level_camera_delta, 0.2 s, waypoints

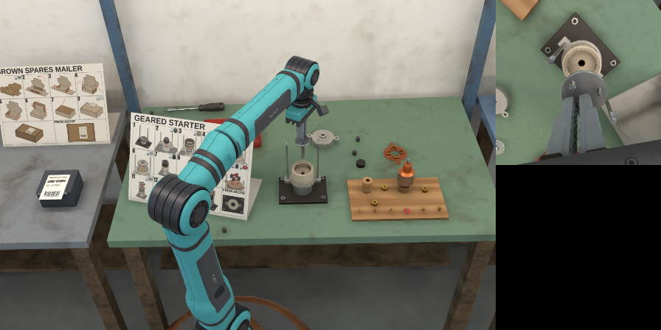R 87 1147 1358, 0 100 0, -55 0 -83, 5. Base. Camera 1391, -5 68 73, 100 7 0

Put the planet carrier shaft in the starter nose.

R499550500500500500495 B500500500
